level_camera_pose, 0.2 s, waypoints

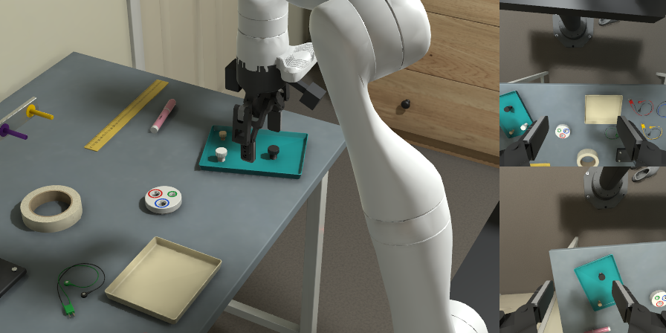R 176 780 1409, 0 100 0, -53 0 -85, 76. L 21 721 1055, 1 100 0, -45 0 -89, 85. Camera 1813, 0 59 81, 100 0 0
R544695602500600500447500415076 L505680514501600500455500411085

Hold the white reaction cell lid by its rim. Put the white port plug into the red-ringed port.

R538698602500600500448500415043 L506684515504600500494500400085
